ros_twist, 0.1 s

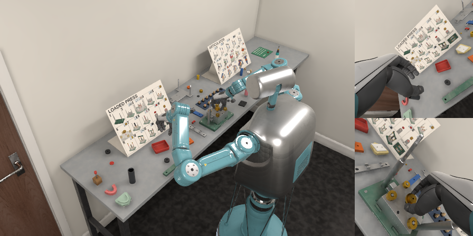R 487 -183 97, 3 1 -100, 96 27 4, 17, tips 15 25 124, 15 69 125, 7 44 64. L 433 347 298, 0 0 -100, -100 1 0, 30, tips 15 -24 125, 24 -69 126, 6 -69 125. Base. Camera -398 1207 1388, 51 -57 -64, -75 -66 0

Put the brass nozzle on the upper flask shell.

right_twist: {linear: {x: -0.001, y: -0.001, z: -0.021}, angular: {x: 0.00, y: 0.00, z: 0.00}}
right_gripper: {position: 0.002}
right_thumb: {thumb_x: 0.000, thumb_y: 0.000, thumb_z: 0.000}
right_index: {index_x: 0.000, index_y: -0.010, index_z: 0.001}
right_middle: {middle_x: 0.000, middle_y: 0.000, middle_z: 0.000}
left_twist: {linear: {x: 0.000, y: 0.000, z: 0.000}, angular: {x: 0.00, y: 0.00, z: 0.00}}
left_gripper: {position: 0.030}
left_thumb: {thumb_x: 0.000, thumb_y: 0.000, thumb_z: 0.000}
left_index: {index_x: 0.000, index_y: 0.000, index_z: 0.000}
left_middle: {middle_x: 0.000, middle_y: 0.000, middle_z: 0.000}
cmd_vel: {linear: {x: 0.000, y: 0.000}, angular: {z: 0.00}}
